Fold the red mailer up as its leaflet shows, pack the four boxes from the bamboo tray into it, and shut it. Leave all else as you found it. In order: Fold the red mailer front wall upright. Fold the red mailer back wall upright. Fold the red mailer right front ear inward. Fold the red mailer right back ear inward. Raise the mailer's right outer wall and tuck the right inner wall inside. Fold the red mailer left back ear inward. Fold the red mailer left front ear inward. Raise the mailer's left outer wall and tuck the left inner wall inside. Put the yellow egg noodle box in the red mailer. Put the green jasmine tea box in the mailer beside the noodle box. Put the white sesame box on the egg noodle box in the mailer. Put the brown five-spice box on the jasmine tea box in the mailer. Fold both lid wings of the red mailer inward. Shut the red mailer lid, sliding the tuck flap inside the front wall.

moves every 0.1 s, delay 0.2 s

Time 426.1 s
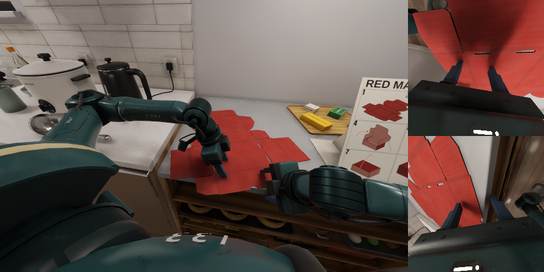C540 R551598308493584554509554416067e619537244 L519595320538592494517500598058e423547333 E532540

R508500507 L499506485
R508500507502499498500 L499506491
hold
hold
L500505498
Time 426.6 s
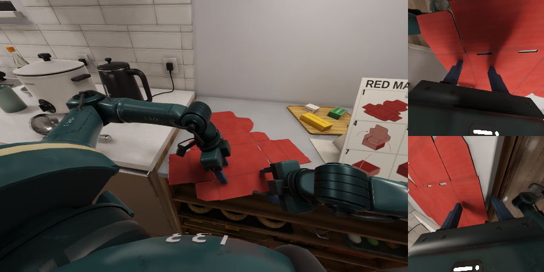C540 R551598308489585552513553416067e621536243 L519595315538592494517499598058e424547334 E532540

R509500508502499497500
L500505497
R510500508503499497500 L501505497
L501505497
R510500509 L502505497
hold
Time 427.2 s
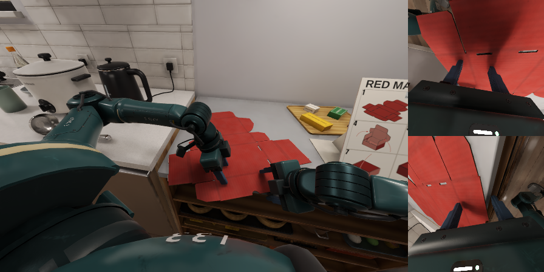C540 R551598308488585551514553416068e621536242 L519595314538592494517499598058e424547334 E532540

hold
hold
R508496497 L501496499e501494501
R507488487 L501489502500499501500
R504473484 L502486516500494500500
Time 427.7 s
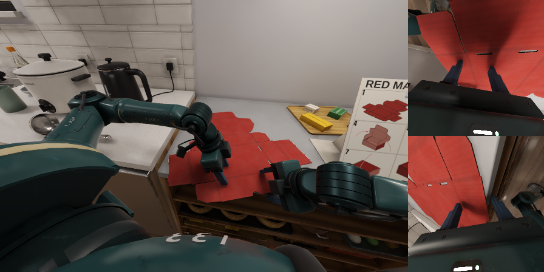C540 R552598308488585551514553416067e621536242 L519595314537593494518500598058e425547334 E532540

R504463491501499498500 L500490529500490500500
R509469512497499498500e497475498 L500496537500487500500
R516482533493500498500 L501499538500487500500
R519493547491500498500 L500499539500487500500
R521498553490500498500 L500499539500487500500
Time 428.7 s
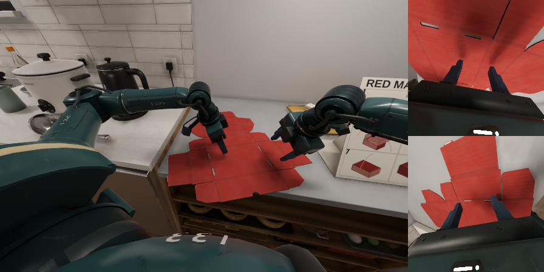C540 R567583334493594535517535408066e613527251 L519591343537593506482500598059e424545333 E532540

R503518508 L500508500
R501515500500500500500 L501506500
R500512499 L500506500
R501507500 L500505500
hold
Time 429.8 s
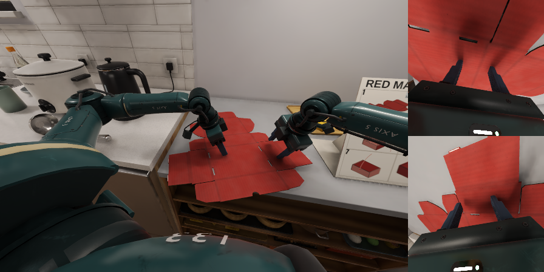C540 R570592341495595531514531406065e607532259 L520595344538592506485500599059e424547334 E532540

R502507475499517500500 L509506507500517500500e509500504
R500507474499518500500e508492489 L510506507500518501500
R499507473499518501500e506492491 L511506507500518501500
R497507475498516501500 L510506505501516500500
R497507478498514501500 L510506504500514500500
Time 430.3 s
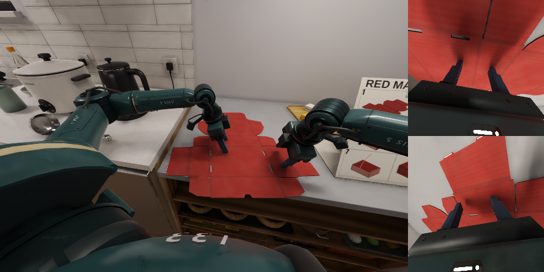C540 R571591331505595532488532406065e611529254 L523594347537593495513500599058e428546335 E532540

R496507484498510501500 L507506503500510500500
R497507489499507501500 L505506502501506500500
R498507493499504500500 L503506501500503500500
hold
hold
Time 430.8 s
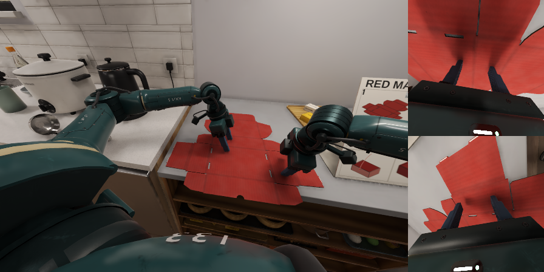C540 R570592323510595530470532410065e613526251 L526595348536593488531500595059e433547337 E532540

hold
R493494492501499500500 L501508500
R486483484503498500500 L501510500
R475483473506496499500
R466491463509494498500
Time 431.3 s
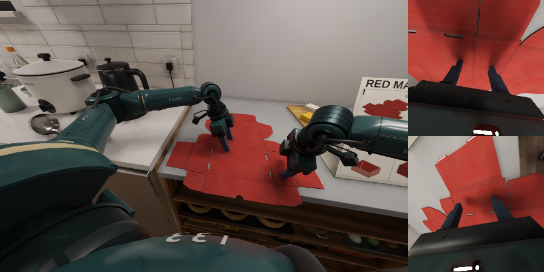C540 R568590320510595531471533410066e613525251 L526595348536593488532500595059e433547337 E532540

R460497457511493497500
R460498458511493497500
R463503465509494498500e489494513
R470510475508495499500e485499518
R483519493505496499500
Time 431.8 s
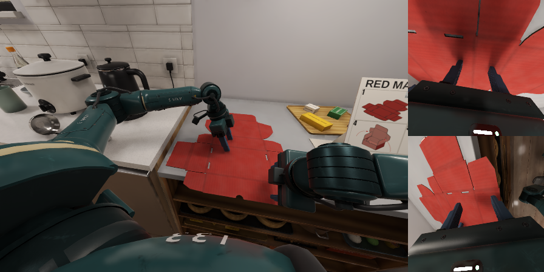C540 R550585301510587548482549415066e613520249 L526595348536592488532500595059e433547337 E532540

R495525509
R503522518
R504513518
R502498512
R501485506
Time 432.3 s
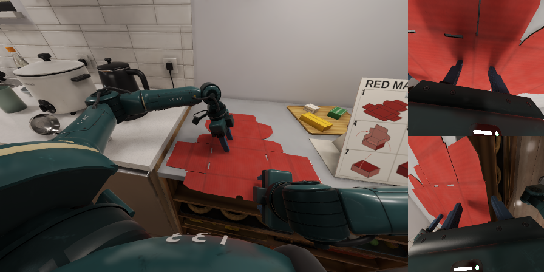C540 R544595301509584554487555417066e608525256 L526595348536593488532500595059e433547337 E532540

R501476505
R502473507
R502473511 L501511500
R502475515
R503479520
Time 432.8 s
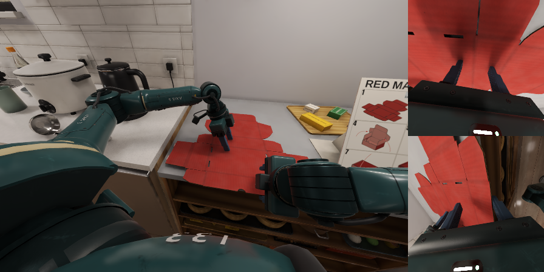C540 R545586304509584553487554417067e609521254 L526594348536592487532501595059e433547337 E532540

R503483524
R503488526e495493502
R503492528
R504498530
R504504530
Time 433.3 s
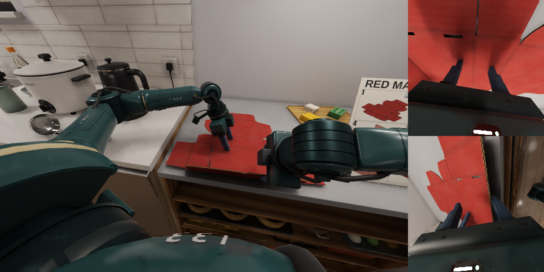C540 R546578313509584553487554417067e608516253 L526595349536592487532501595058e434547338 E532540

R504508526
R503511522
R503513517
R502512512
R501511508
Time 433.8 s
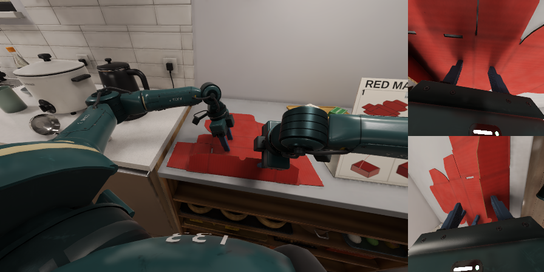C540 R548581326509584554487554417066e605519257 L527595349536592488532500595058e433547337 E532540

R501511507
R501512507
R501514507
R501516507
R501516507
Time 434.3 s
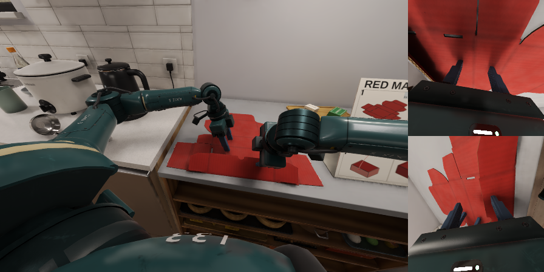C540 R548583328509584553487554417066e605521259 L527595349536592488532500595058e433547338 E532540

R501516507
R501515506
hold
hold
hold
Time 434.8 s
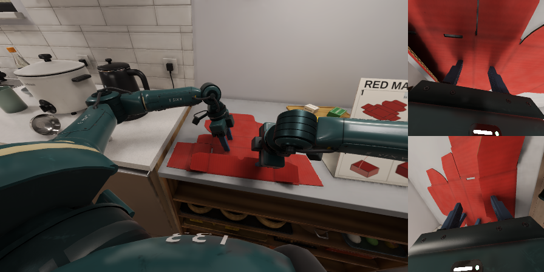C540 R548584329509584553487554417066e604522260 L527595349536592488532500595058e434547338 E532540

hold
hold
hold
R501513504
R501514504
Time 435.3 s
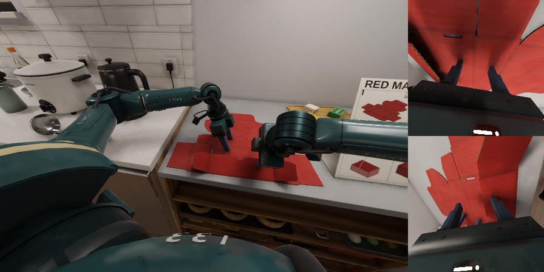C540 R549585329509584553487554417066e604522260 L527595349536592488532500595058e434547338 E532540

R501514503
R501514503
hold
R501513502
hold
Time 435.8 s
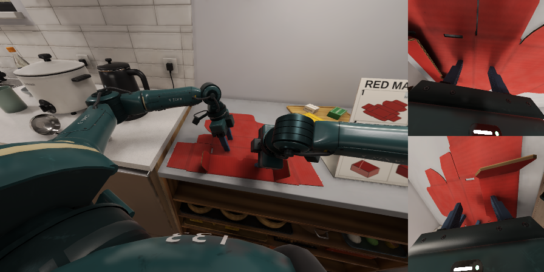C540 R549586330509584554487554417065e604523260 L527595349536592488532500595058e434547338 E532540

R501511502
R500502499
R499492495500501500497
R498485487497501501500
R497482480494500501492
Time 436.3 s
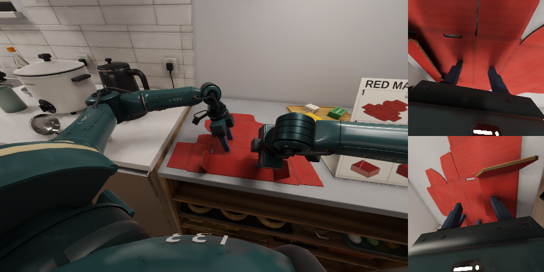C540 R549585329509584553487554417066e604523260 L527595348536592488532500595058e433547337 E532540

R496488475487500502500
R496496472480500503500
R495505468477500504500
R495511467478500504500e499501501
R497510478485500502500e500502501
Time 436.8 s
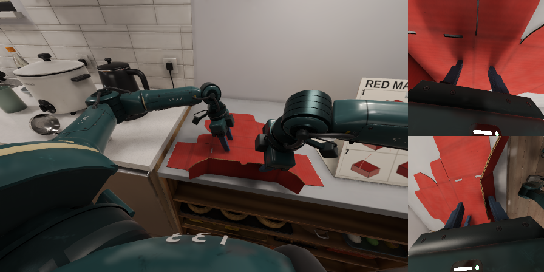C540 R547579317506594534485534407056e605518257 L527595348536592488532500595058e433547337 E532540

R499504492494500501500
hold
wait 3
R501502501
R501502502
hold
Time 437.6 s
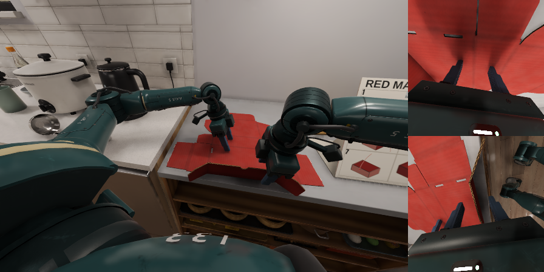C540 R545582309503598517484517403056e605519258 L527595348536592488532500595058e433547337 E532540

hold
hold
R505492515522499496510
R508483528540498493500e509481483
R506485532532498496500e504487490
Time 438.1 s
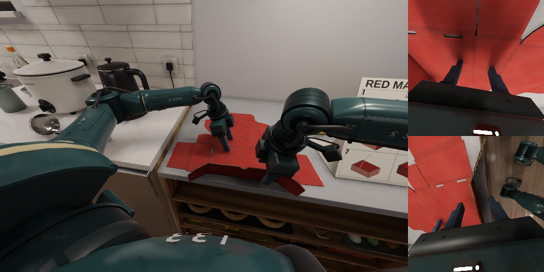C540 R546582310503598520484520403056e605519258 L527595348536592488532500595058e433547337 E532540

R504497531513499499500e497498502
R504508529
R504514525
R503517519
R502517514
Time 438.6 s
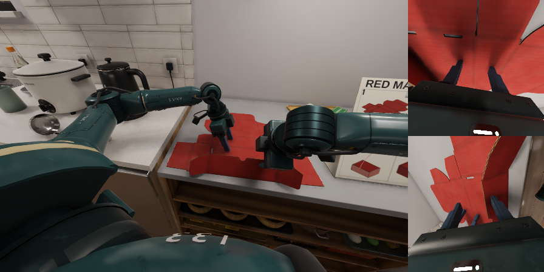C540 R548579325508584554488555417066e606516255 L527595348536592488532500595058e433547337 E532540

R502515510
R501514507
R501516507
R501516506
R501514505
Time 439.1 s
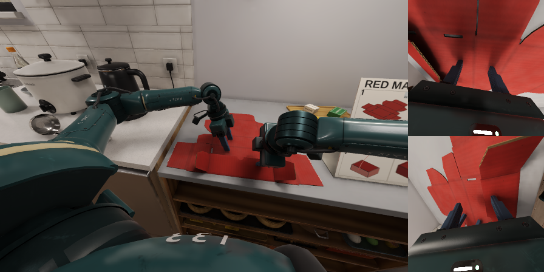C540 R549585330508584553488554417066e604520259 L527595349536592488532500595058e434547338 E532540

R501515505
R501515505
R501515505
hold
R501515505
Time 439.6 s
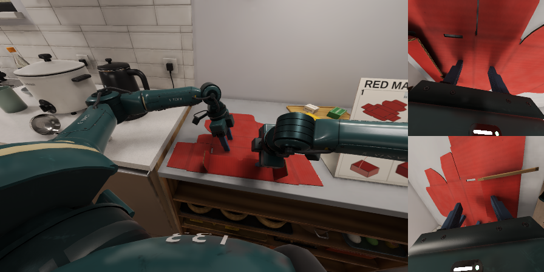C540 R549586330508584553488554416065e604521260 L527595349536592488532500595058e434547338 E532540

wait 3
R501513504
R500504501
R500493497501500501497
R499485489499500501500
R497482480495500501490
R497488475487500502500
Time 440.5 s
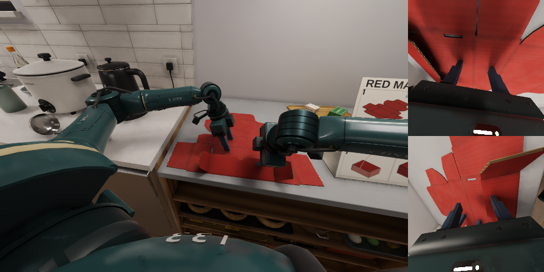C540 R549584328507585552488553416063e604520259 L527595348536592488532500595058e433547337 E532540

R497496472480500503500
R496505468477500503500
R494511467478500503500
R496510478485500502500
R499504492
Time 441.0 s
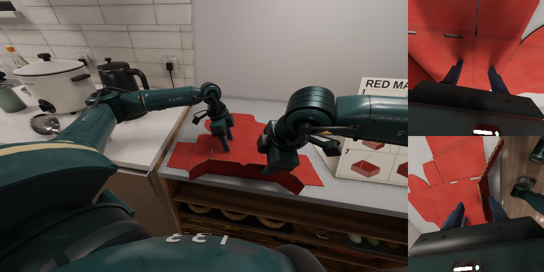C540 R547581314504597526486526404056e605517257 L527595348536592488532500595058e433547337 E532540

hold
hold
hold
R501509501495500501484e497503504 L500506499
R501517501490500501468e495508508 L498501500499499500497
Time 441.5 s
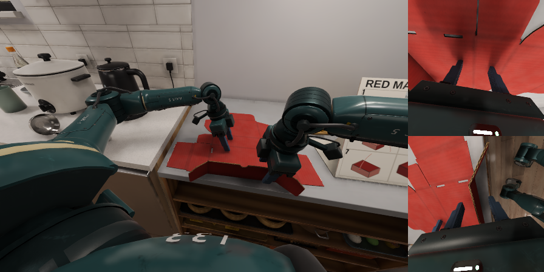C540 R546582310502599517486517402056e605518257 L527595348536592488532500595058e433547337 E532540

R500521501488500502500 L485489504489492498500
R499519501489500502466 L471474509479484496493
R499515501 L463464513471478494500
R500510501498500500474 L465465515468476493500
R501505501 L472473519466475493500
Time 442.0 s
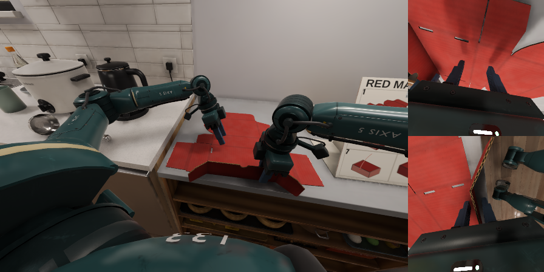C540 R546591310500600500486500401022e602523261 L519588350542587476517519597052e428546335 E532540

L481481521466475493500
L489489523466475493500
L493492525467474493500
L496495526467474493500
L497496526467475493500
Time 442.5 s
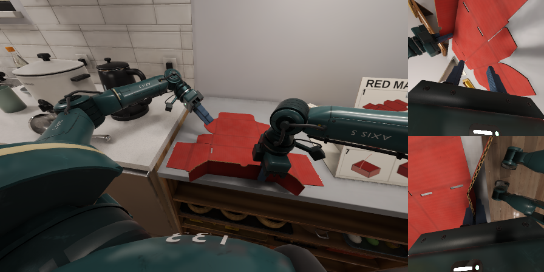C540 R546592310500600500486500401003e602524262 L507576361569558456482572567052e418548330 E532540

L498497526467475493500
L498498524470477493500
L499499516481485495500
hold
hold
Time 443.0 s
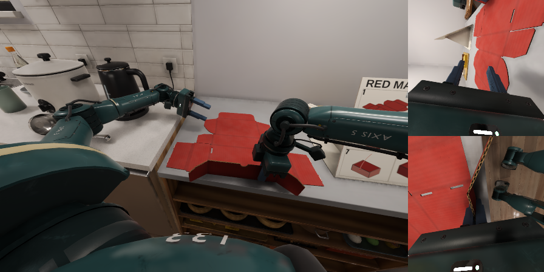C540 R546592310500600500486500401003e602524262 L506574374592525468476597507052e416553328 E532540

hold
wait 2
Le499494500
Le499489501
L500500500e499487501
Le501487503
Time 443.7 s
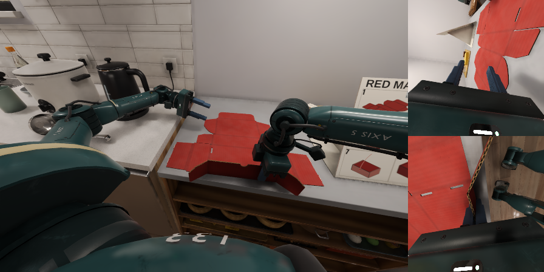C540 R546592310500600500486500401003e602524262 L506574375592524470476597505052e415553328 E532540

Le500487501
Le502488503
Le501488501
L501500500e501487501
L501501499499500500500e503488503
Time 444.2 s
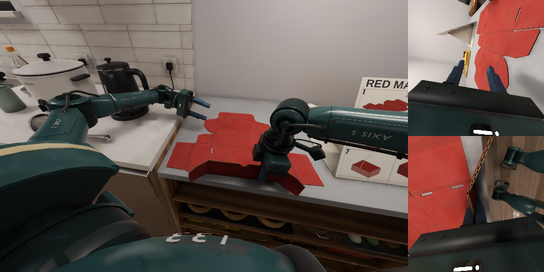C540 R546592310500600500486500401003e602524262 L506574375592524470476597505052e415546329 E532540

Re500501500 Le504488502
Re500501500 Le504488502
hold
hold
hold
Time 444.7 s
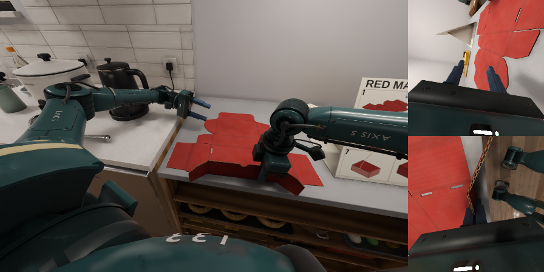C540 R546592310500600500486500401003e602524262 L506574375592524470476597504052e417539330 E532540

R503496501501500505500
R507491501501501510500
R510489501501501512500
R509490500502501512500
R508492501502502510500
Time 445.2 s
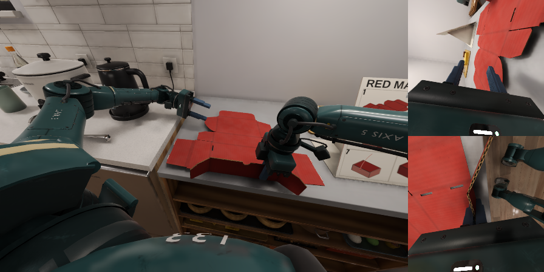C540 R548591310494600501485500401003e605525259 L506574374592524470476597504052e417539330 E532540

R508493501501502508500 L503501500
R508495501500502506500 L515505496
R507497501500501504500 L528509491
R505499500 L536512487
L537514487
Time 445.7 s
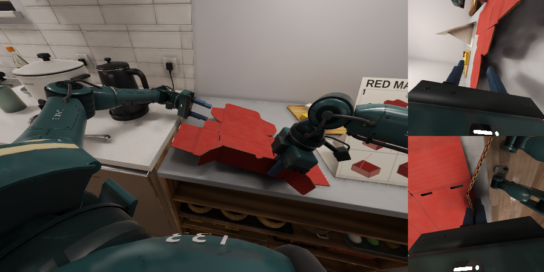C540 R552586311478597504483500401003e613528252 L508575374592524470476597504052e418539331 E532540

L536513488
L532511490500500500470e518501508
L520504494
L507497498
hold
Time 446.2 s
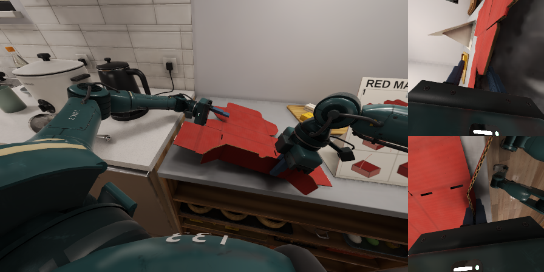C540 R554586311476597504483500401003e613529251 L527582368592524469476597504047e426542335 E532540

R499500501501500501500 L500498499
hold
L500500500500500500478
L500500500
hold
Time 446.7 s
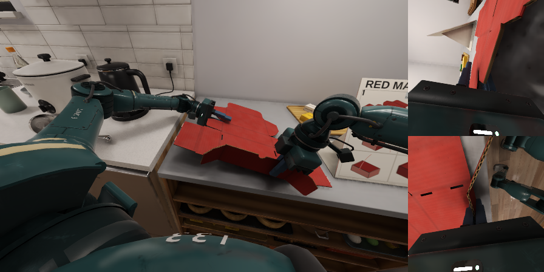C540 R554587311476597504482500402003e614529251 L528581367592524469476597504020e427541335 E532540

hold
hold
hold
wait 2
R496500498500502501500 L503496499506503499500
R492500496500505500500 L505493499512507497500
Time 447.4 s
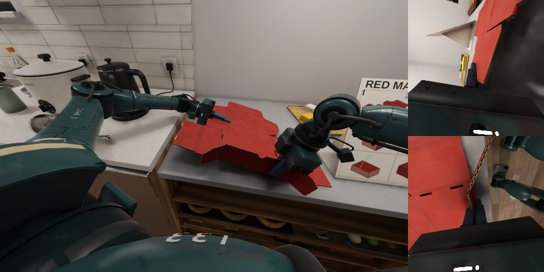C540 R554587311476597504482500402003e614529251 L528581367592524469476597504003e427541335 E532540

R489500494500508500500 L507491498518511494500
R486501493499509499500 L507492496522514492500
R484503493499510497500 L506493494525515489500
R483505493498511496500 L505496493526516486500
R482505494498511495500 L503500491525515484500
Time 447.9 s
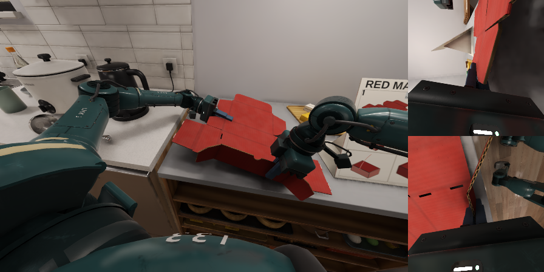C540 R549587309478597506472500404003e613527251 L530578366588526461485594530003e431541337 E532540

R482505494498511495500 L501502490524515483500
R482505495498511495500 L498504488524514481500
R482505495497511494500 L497505487524514480500e505509501
R482505496497511495500e478491515 L496506486523513480500
R483504497497512495500 L495505486522512480500
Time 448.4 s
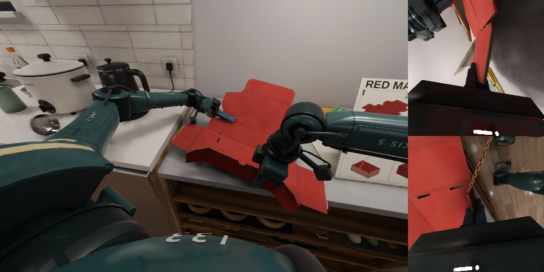C540 R540590305490599505454500411003e605523258 L532577362582521446524572565003e436546338 E532540

R483504497498512496500 L494505485521512479500
R484503498498511497500 L492506485521511479500
R490502499499507498500 L491503486521506481500
L491500488520502483500
L492499491516500486500
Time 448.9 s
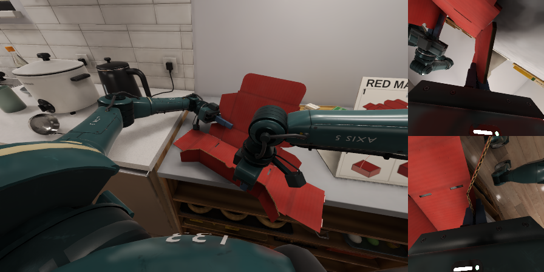C540 R531592302499600500437500422003e594519266 L529578355575514435560528575003e437551338 E532540

L494501494511500490500e488500496
L497503497506500495500e494498498
L499505499
hold
L500505501
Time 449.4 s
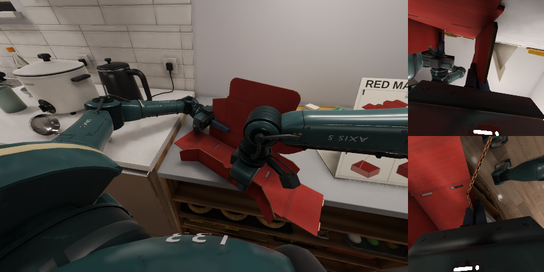C540 R530592303500600500435500424003e593519267 L525578350576514437564495576003e430551336 E532540

hold
hold
R500501500499500500521
hold
hold
R501501501500500500500
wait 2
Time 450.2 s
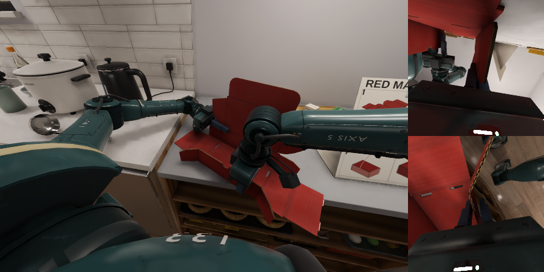C540 R530592302500600500435500424022e593519267 L525578350576514437565494576003e430551336 E532540

R501490498
R503472495
R505460493501497500500 L500505501500499500500
R506457491502492500500
R505467489503483500495
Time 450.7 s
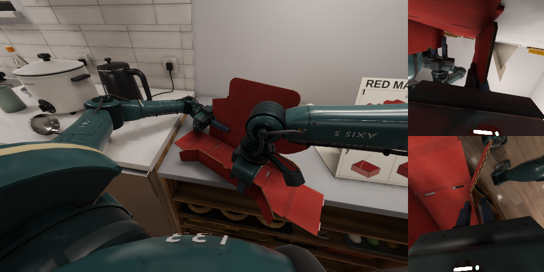C540 R531587301500600500435500424024e594517265 L525578350576514437565495576003e430551335 E532540

R503484489505474500500
R501498489506468500495
R500503490507465501500
R500504490507465501496
R500504490507465501500
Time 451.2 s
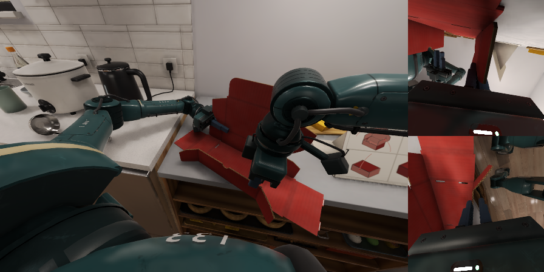C540 R533574296498600508466507406014e600512259 L525578350576514437564494576003e430551335 E532540

R500505489507465501500e513509490
R500505489507465501500
R500505489507465500496
R500505490507465500500
R500510491506468501495
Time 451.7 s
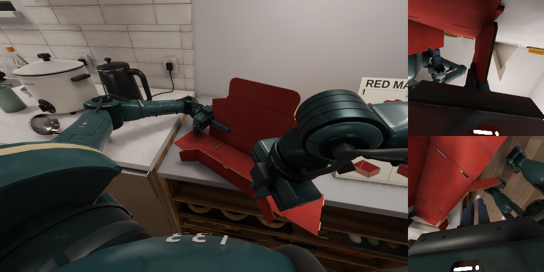C540 R532576290489598517529520406010e608517253 L525578350576514437564494576003e430551335 E532540

R500520492505472501500
R501529495504481500500
R501535499502491500500e505520500
R508529500502501502500e510515491
R521515497505508505500
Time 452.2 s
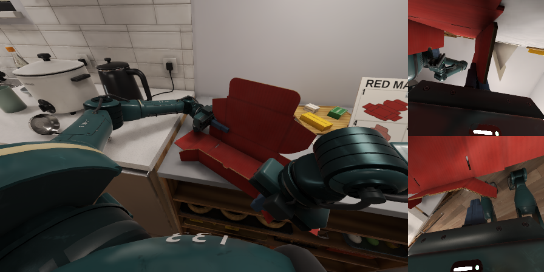C540 R532584285479596519571529436000e614527250 L525578350576514437564494576003e430551335 E532540

R530502500507510508500
R533499508509509509500
R528498519509505509500
R521498526509499509500
R512498532509494508500
